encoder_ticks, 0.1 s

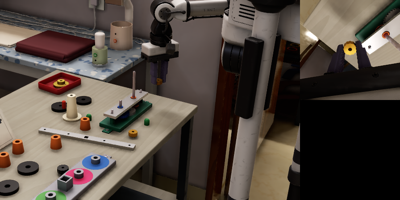R joints 77 96 -88 132 -85 87 -111, 592 -66 99, 1 0 -100, 23 97 0, 24. Torso joints 619. Base. Camera -397 1015 716, 62 -66 -43, -71 -70 4
2923,3137,1042,3551,1081,3038,781,24,619,0,0,2048

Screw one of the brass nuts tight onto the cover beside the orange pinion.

2903,3134,1044,3537,1081,3042,679,0,619,0,0,2048
